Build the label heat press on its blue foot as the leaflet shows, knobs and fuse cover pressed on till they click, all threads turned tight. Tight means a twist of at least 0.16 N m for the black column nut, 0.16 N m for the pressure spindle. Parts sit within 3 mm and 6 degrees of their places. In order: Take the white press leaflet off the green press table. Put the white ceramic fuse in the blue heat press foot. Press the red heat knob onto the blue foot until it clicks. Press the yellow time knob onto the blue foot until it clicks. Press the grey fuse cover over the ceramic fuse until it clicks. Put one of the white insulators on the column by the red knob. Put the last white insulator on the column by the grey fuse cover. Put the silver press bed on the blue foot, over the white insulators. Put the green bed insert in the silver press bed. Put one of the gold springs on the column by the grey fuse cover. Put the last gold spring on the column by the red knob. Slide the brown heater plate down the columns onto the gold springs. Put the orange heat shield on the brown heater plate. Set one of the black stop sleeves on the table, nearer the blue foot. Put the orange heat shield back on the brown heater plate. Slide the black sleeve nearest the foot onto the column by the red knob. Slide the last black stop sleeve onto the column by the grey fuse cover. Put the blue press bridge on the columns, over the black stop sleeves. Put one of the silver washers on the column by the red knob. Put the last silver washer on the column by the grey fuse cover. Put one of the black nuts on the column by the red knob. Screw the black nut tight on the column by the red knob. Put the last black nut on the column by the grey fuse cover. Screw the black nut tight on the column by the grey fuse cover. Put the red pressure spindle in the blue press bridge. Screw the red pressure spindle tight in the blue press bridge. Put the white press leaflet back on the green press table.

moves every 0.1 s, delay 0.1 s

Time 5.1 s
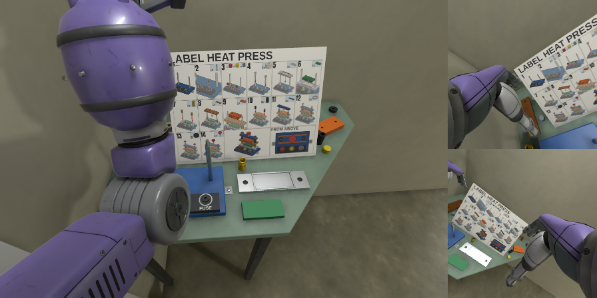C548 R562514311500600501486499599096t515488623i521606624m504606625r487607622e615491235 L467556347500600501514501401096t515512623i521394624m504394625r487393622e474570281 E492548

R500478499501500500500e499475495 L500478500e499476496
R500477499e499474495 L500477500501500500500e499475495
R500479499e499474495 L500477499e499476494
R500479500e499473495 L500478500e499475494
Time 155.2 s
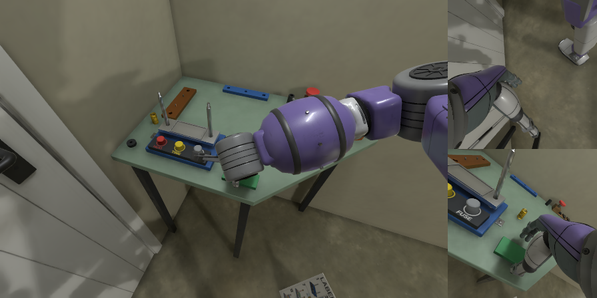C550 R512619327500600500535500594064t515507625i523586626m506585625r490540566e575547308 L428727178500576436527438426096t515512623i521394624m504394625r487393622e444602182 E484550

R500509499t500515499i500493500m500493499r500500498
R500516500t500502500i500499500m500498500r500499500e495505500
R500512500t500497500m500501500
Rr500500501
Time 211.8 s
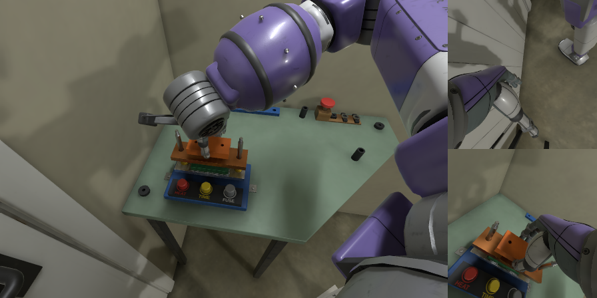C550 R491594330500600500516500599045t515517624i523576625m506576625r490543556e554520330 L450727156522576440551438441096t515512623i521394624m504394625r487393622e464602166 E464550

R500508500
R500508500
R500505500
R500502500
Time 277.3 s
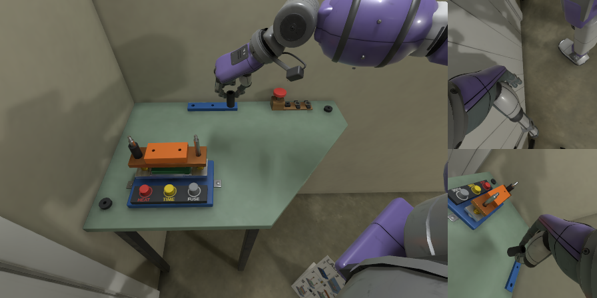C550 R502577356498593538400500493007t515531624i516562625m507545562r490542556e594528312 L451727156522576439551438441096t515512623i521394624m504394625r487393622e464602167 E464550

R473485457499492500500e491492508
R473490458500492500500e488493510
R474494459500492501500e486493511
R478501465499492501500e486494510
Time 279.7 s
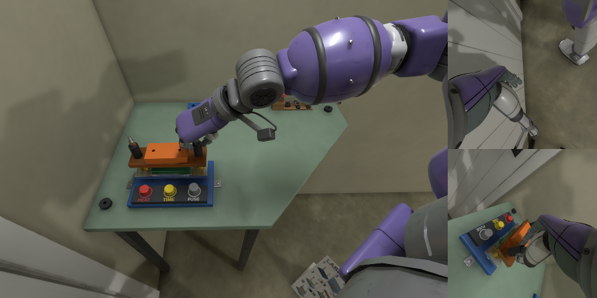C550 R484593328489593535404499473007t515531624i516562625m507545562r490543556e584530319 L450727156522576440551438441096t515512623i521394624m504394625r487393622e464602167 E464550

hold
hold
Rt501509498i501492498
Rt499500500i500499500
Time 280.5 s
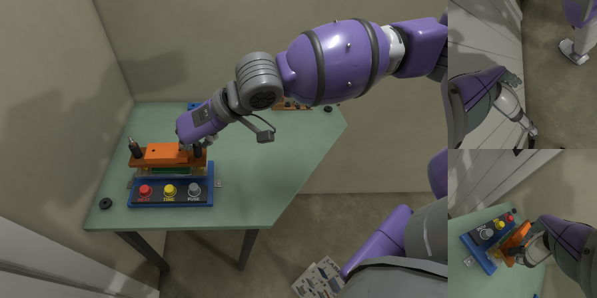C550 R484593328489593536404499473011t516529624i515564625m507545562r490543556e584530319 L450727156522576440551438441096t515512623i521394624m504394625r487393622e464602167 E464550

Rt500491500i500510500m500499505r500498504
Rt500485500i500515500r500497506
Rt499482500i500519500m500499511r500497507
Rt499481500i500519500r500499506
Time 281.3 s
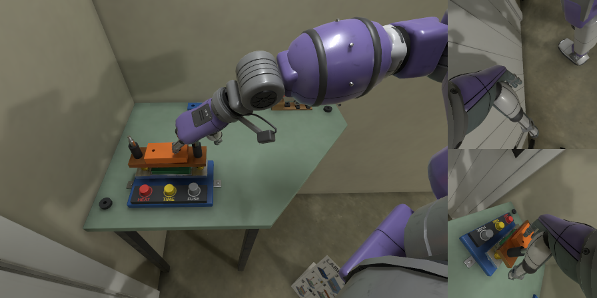C550 R484592328488592536404499472059t515496624i515598625m506541571r490540565e584530319 L450728156522577440551438441096t515512623i521394624m504394625r487393622e463602167 E464550

Rm499503511
Rm500504510
Rm500505510
Rm500505510
hold
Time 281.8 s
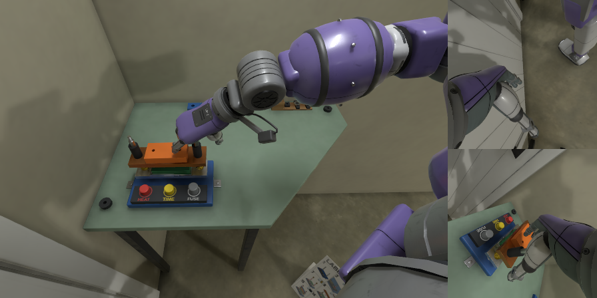C550 R484592328488592536404498472061t515495624i515599625m506542574r490540566e585530319 L450728156522577440551438441096t515512623i521394624m504394625r487393622e463602167 E464550

Rm499504508
R500498505499501500500m499503504
R501487504499502500500m500501503
R500483507498506500500m500500501
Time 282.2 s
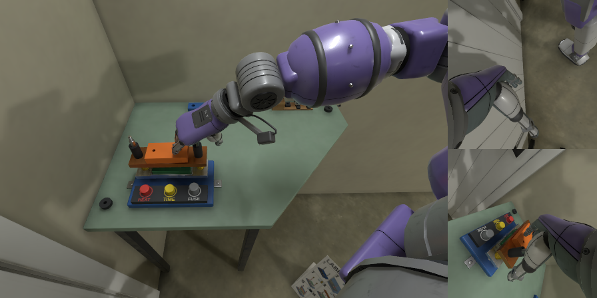C550 R484593328489593536404499473063t515495624i515599625m506547582r490540566e585530319 L451727156522577440551438441096t515512623i521394624m504394625r487393622e464602167 E464550

R499488508496513499500m500498496
R499494511496518499500m500497493e494494504
R500497514496519499500
R501500517496518500500m501498495
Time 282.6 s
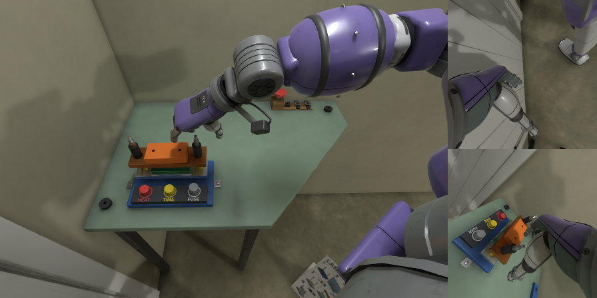C550 R484588331495594533401499489063t515495624i515599625m506546580r490540566e584528319 L450727156522576439551438441096t515512623i521394624m504394625r487393622e464602167 E464550

R501502520496519500500m501498497
R500503516497514500500
R500501509499507500500
R500500502
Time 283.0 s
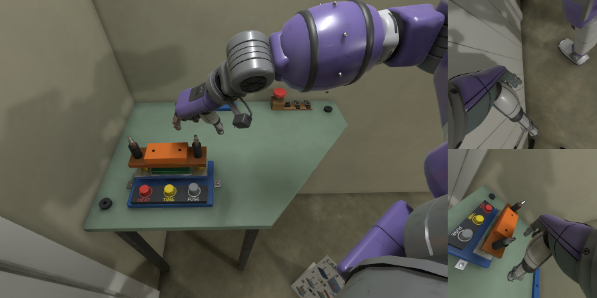C550 R485588339503596528401499516061t515495624i515599625m507543575r490540566e581528321 L450727156522576439551438441096t515512623i521394624m504394625r487393622e464602167 E464550

hold
hold
hold
Rt500498500i502502500m499501511
Rt500496500i505505500m498515535
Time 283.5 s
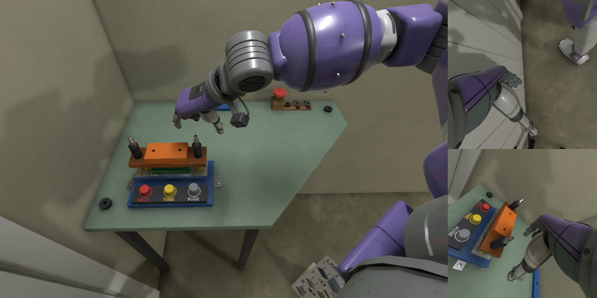C550 R485588339504596528401499516061t515495624i515599625m507543574r490540566e581528321 L450727156522576440551438441096t515512623i521394624m504394625r487393622e464602167 E464550

Rt500494499i507506499m499537547
Rt500495498i506504499m501557536
Rt500497499m502542517
Rm501527502
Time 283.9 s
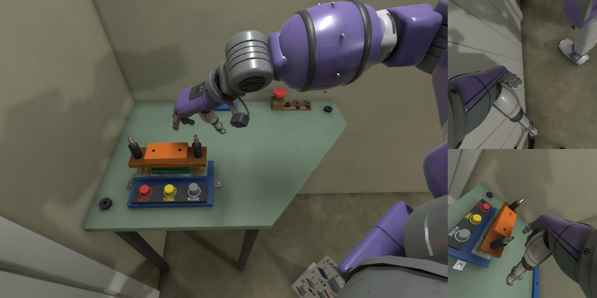C550 R485588339504596528401499516087t515489623i522605624m505578623r490540566e581528321 L450727156522576440551438441096t515512623i521394624m504394625r487393622e464602167 E464550

Rm500512499
hold
hold
hold
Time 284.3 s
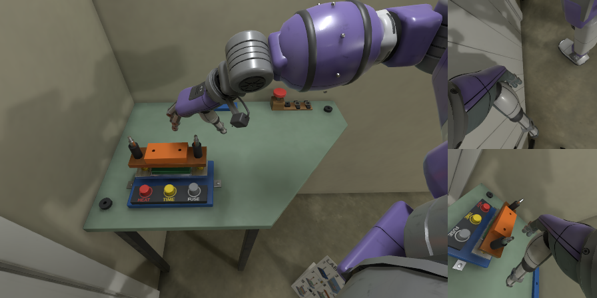C550 R485588339504596528401499516096t515487623i523605624m506606625r490540566e581528321 L450727156522576440551438441096t515512623i521394624m504394625r487393622e464602167 E464550

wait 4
R500499510498508500500t500507501i500493501m500497500
R501499519497516501500m500495500
R501501525497519501500t500506501m500495500
R502503527497519501500m500499500
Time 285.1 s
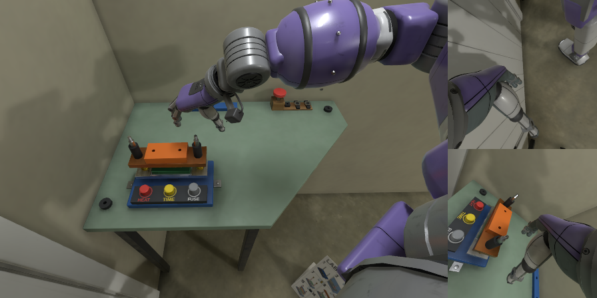C550 R486588344507597524405499530092t515494624i523599625m506603625r490540566e579528322 L450727156522576440551438441096t515512623i521394624m504394625r487393622e464602167 E464550

R502505529496519501500m500497500
R501508529497518502500
R502511531497519502500e487500506
R502513532497519502500
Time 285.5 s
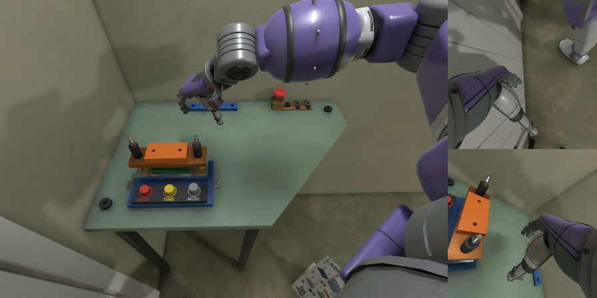C550 R486591356511598517417500555089t515495624i523598625m506599625r490540566e574529324 L450727156522576440551438441096t515512623i521394624m504394625r487393622e464602167 E464550

R503514532497519502500
R503517532498519503500
R502518534498519503500
R503518534498518503500
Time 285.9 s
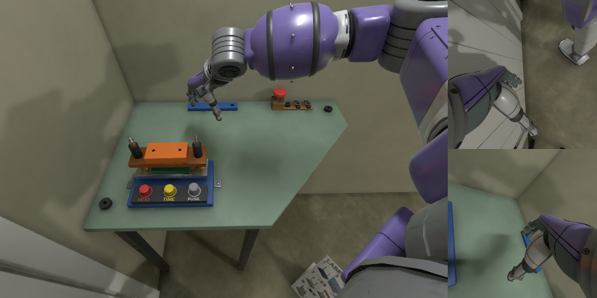C550 R488596367511599510433500574089t515495624i523598625m506599625r490540566e570530326 L451727156522576440551438441096t515512623i521394624m504394625r487393622e464602166 E464550

R503518533499518503500
R503519532499518503500
R503520533499519504500
R503520532499519504500
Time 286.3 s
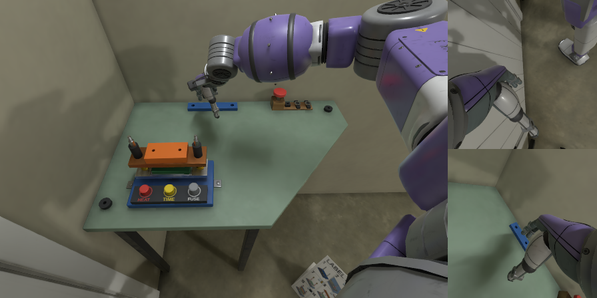C550 R489605383508600503459501591089t515495624i523598625m506599625r490540566e560536329 L450727156522576440551438441096t515512623i521394624m504394625r487393622e464602167 E464550

R503519530500519503500e475509504
R502518529500519503500
R502516528500518504500
R502515525500517504500
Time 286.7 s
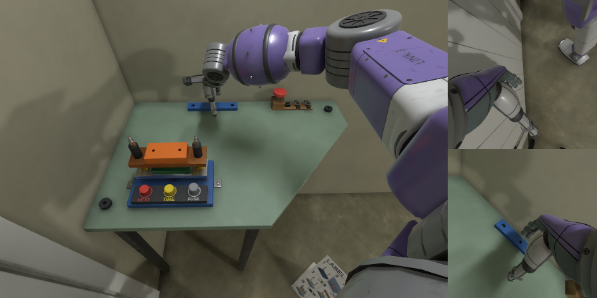C550 R490612395504600500482500598089t515495624i523598625m506599625r490540566e552539330 L450727156522576440551438441096t515512623i521394624m504394625r487393622e464602166 E464550

R502509515501511502500
hold
hold
Rm499505499
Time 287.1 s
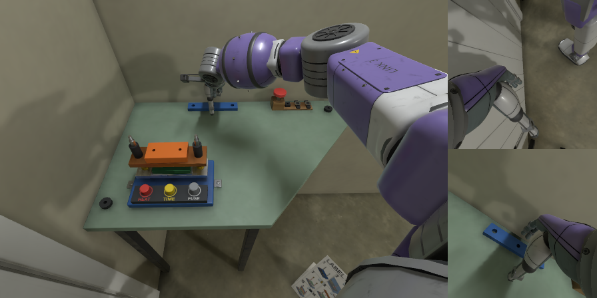C550 R490616401500600501499499600087t515495624i523598625m507595626r490540566e545543330 L451727156522577440551438441096t515512623i521394624m504394625r487393622e464602167 E464550

R502501503
R502506503498500500500m499506498
R503512504m499507498
R503519504m499508498
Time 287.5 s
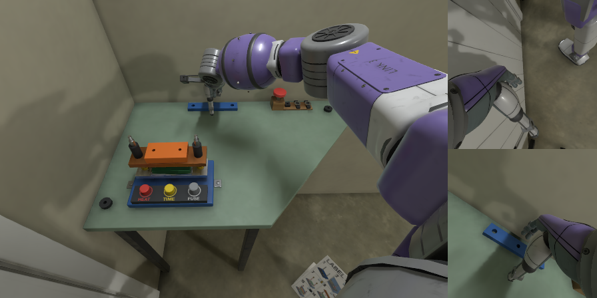C550 R490617401500600502499498600087t515495624i523598625m507595626r490540566e545543330 L450727156522577440551438441096t515512623i521394624m504394625r487393622e464602167 E464550

R503521504
R502515504m499509498
Rm500509498
Rm500509498
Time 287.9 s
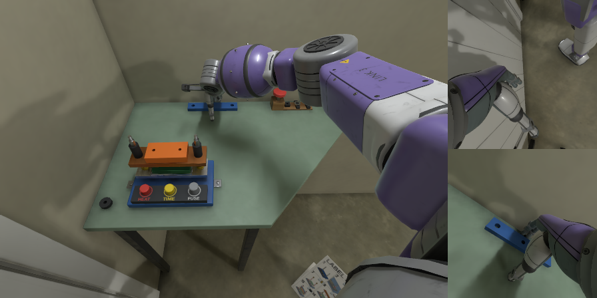C550 R490623401500600503499497600088t515495624i523598625m505597626r490540566e543547330 L450727157522577440551438440096t515512623i521394624m504394625r487393622e464602167 E464550

hold
Rm500509498
R503503504m501509498
R503504503
R503504498
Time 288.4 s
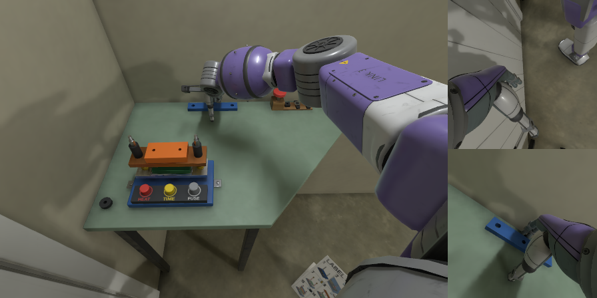C550 R490624401500600503499497600089t515495624i523598625m506599626r490540566e543547330 L450727157522577440551438440096t515512623i521394624m504394625r487393622e464602167 E464550

R503503493
R502502489
R501500487m500500499
R500499493m500495501
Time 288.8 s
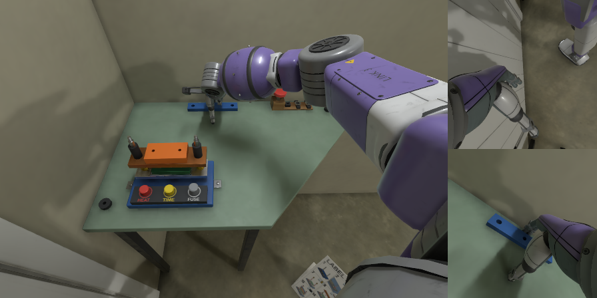C550 R490625397500600501499499600094t515495624i524603624m507606624r490540566e545547329 L450727156522576439551438441096t515512623i521394624m504394625r487393622e464602166 E464550

R500500502i500494502m500494502
R499500507m500495502
R500500508i500496502e493498501
R500499505i500499500
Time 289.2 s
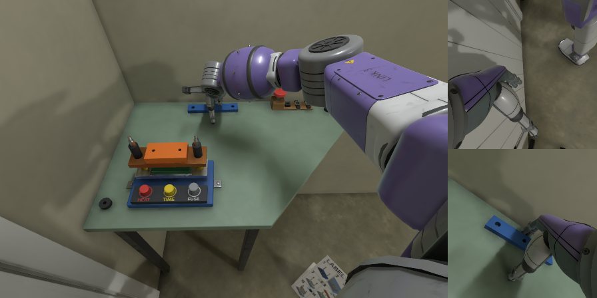C550 R490624399500600500499500600088t515495624i524597626m507599625r490540566e544546329 L451727156522576440551438441096t515512623i521394624m504394625r487393622e464602166 E464550

Ri500501500
Ri500502499
hold
hold
R500500496
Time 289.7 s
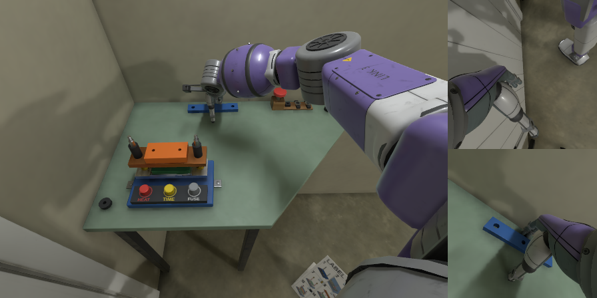C550 R490624399500600500499500600089t515495624i524599625m507599626r490540566e544546329 L451727156522576440551438441096t515512623i521394624m504394625r487393622e464602166 E464550

R500499491
R501499489
R501499490
R500499493
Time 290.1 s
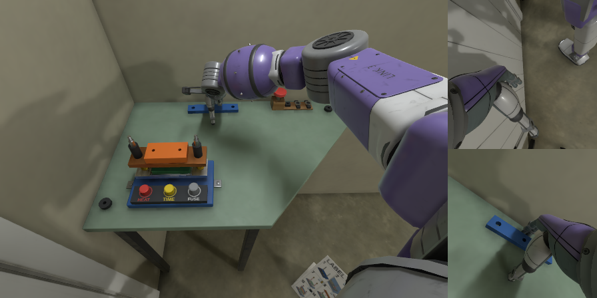C550 R491624395500600500499500600090t515495624i524600625m507601626r490540566e547545329 L451727156522576439551438441096t515512623i521394624m504394625r487393622e464602166 E464550

Rm500498499
Ri500498500m499497499
Ri500497501
hold
Rm500498501
R500500500t500503500i500499500
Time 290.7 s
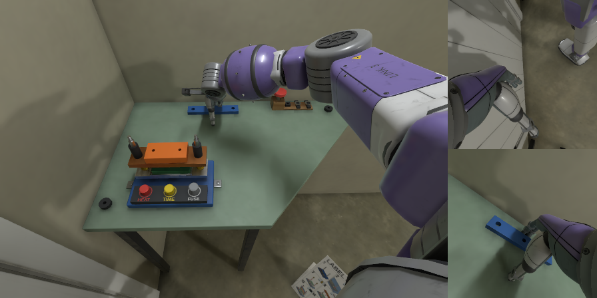C550 R491623395500600500499500600089t515495624i524599626m506599625r490540566e547545329 L451727156522576440551438441096t515512623i521394624m504394625r487393622e464602166 E464550

R500500502t500509500i500501500
R500501504t500512500m500499500
R500501505t500512500
R500501505t500512500m500501500
R500500504t500512500
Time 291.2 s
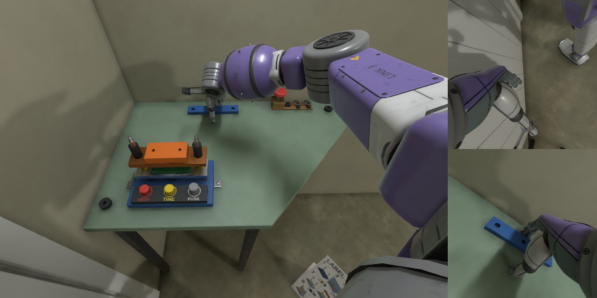C550 R491624396500600500499500600076t515508624i524600626m506598625r490540566e546545329 L451727156522576440551438441096t515512623i521394624m504394625r487393622e464602166 E464550

R500500504t500511500
R500500505t500509500
R500501505500499500500t500508500
R500501505t500508500
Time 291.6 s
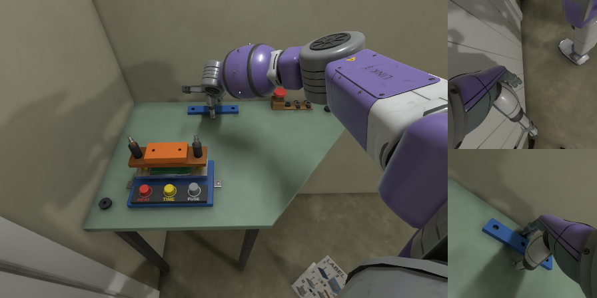C550 R490624398500600500498500600063t515521625i524600626m506599625r490540566e545546329 L451727156522576440551438441096t515512623i521394624m504394625r487393622e464602166 E464550

R500500505t500503499i500495501m500495500
R500500505t499497500i500498500m500498500
R500500505t499500500i500494500m500493500
R500501505t500499500i500491499m500490500
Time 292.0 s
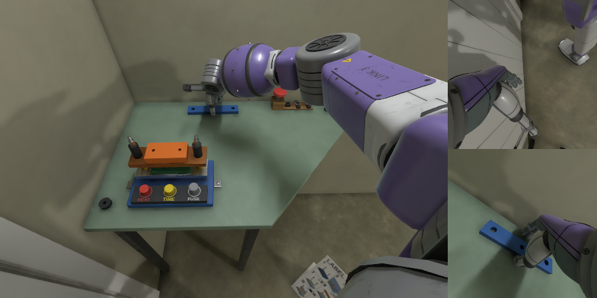C550 R490624400500600499498501600057t515524624i524597626m506595626r490540566e543546329 L451727156522576440551438441096t515512623i521394624m504394625r487393622e464602166 E464550

R500501505i500490499m500488499
R500501504500499500500t500501500i500490500m501488500
Rt500496500i500488500m500488500
Ri500488500m500488500
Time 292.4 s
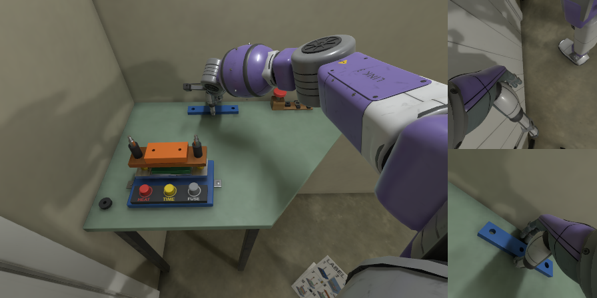C550 R490624402500600500497500600046t515523624i524586625m506581625r490540566e542547329 L451727156522576440551438441096t515512623i521394624m504394625r487393622e464602166 E464550

Ri500488500m500488500
Rt500498500i500488500m500495500
Ri500495500m500499500
Rt500501500i500498500m500498499
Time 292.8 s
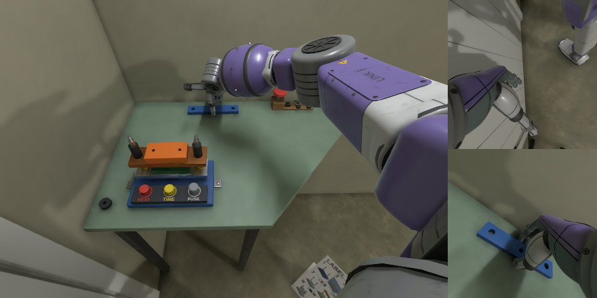C550 R490624402500600500497500600035t515519624i524569626m506569626r490540566e542547329 L451727156522576440551438441096t515512623i521394624m504394625r487393622e464602166 E464550

Rt501515497i499494498m500491497r500500499
Rt502528492i498487496m500485494r500500497
Rt503534489i498483495m499482493
Rt503532489r500500497
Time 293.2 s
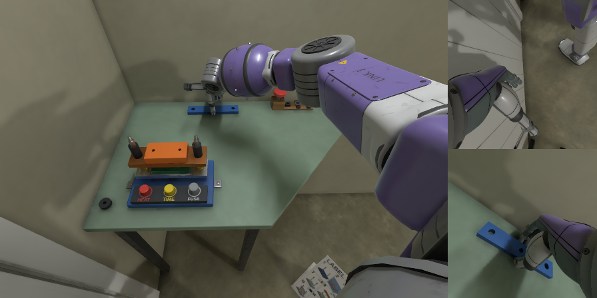C550 R490624402500600500497500600030t515523624i523568625m507568625r490540563e542547329 L451727156522576440551438441096t515512623i521394624m504394625r487393622e464602166 E464550

Rt503533489i498482495m499481493r500500497
hold
Rr500500497
R500498499
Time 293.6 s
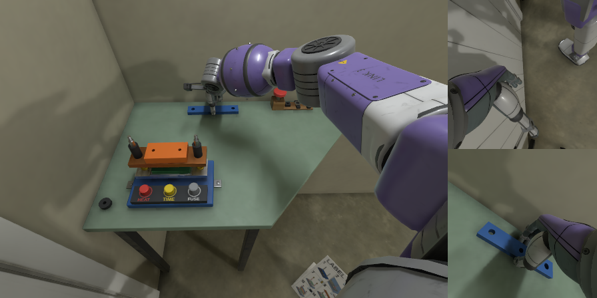C550 R490624402500600500497500600030t515523624i523568625m507568625r490540560e542547329 L451727156522576440551438441096t515512623i521394624m504394625r487393622e464602166 E464550

R500492498t503530490i499485495m499483493r500501497
R499483497t503529491i499486496m499484494
R496474491t503528491i499487496m499485494
R493468482t503526492i498488496r500501499e516480502
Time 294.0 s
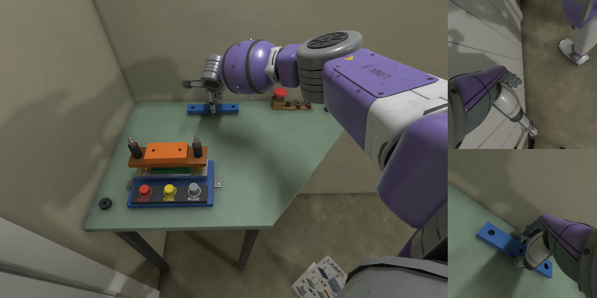C550 R490620401500600500497500600030t515522624i524567625m507568626r490541557e544545329 L451727156522576439551438441096t515512623i521394624m504394625r487393622e464602166 E464550

R490464472500501501500t503525493m499486495e517478502
R488462465t502524493i498489497r500501499e517479501
R487464461r500501499e512482501
R487465459i499488497e508483501
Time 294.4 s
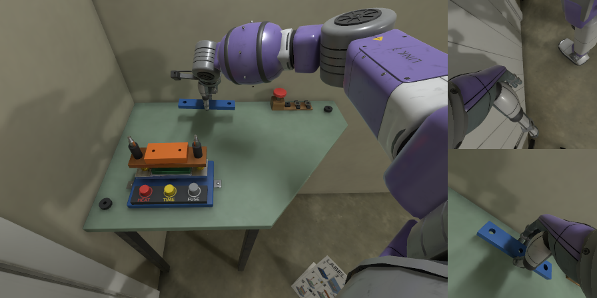C550 R486607388499600500498500600030t516522624i523568625m506567626r490542556e551538330 L451727156522576439551438441096t515512623i521394624m504394625r487393622e464602167 E464550

R486465457e506484500
R486467458e502486500
R485467457e496486501
R485470456e493487501
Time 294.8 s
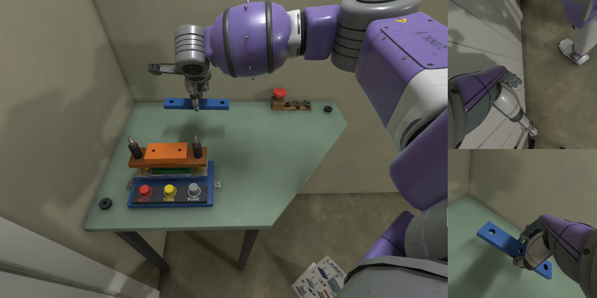C550 R480593371499600501498499600030t516522624i524568625m506567626r490543556e554531330 L450727156522576439551438441096t515512623i521394624m504394625r487393622e464602167 E464550

R484470454e489488501
R484471455e485487501
R483476453e480487501
R484478452t501523494i499489497
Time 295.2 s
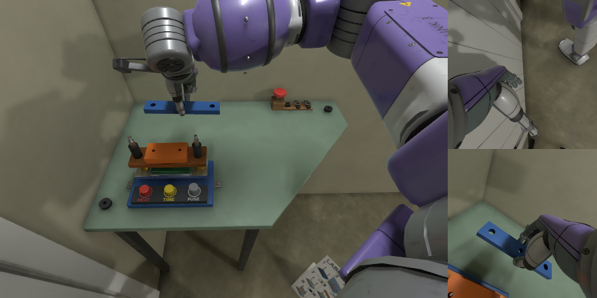C550 R473582352499600500498500600030t516522624i524568625m506567626r490543556e551526330 L451727156522576440551438441096t515512623i521394624m504394625r487393622e464602166 E464550

R484483453
R485490457499501499500
R488499466
R492505477
